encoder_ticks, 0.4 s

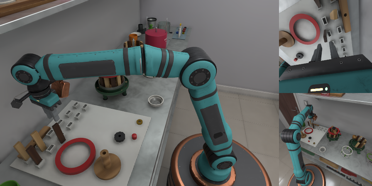R joints 11 18 74 0 88 119, 829 -156 989, 0 -1 -100, 76 -65 0, 25. Base. Camera 600 414 1499, -18 -76 -62, -97 25 -2
2178,2257,2884,2044,3049,3407,25,0,0,2048

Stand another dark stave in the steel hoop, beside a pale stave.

2173,2262,2897,2049,3031,3410,25,0,0,2048
